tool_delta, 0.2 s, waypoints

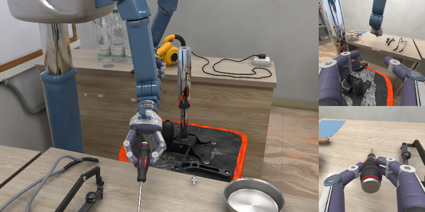R -53 503 735, -6 53 -84, -100 1 8, 25, tips 0 -24 145, 12 18 146, -12 18 146. L -39 432 1236, 7 17 -98, -100 0 -7, 50, tips 0 34 145, 12 -33 147, -12 -33 147. Camera 1364, -1 42 91, 100 2 0

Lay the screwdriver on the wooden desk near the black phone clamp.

R488500507500500500485t500519494i500484494m500485494 L500500500500500500501t500500500i500500500m500500500
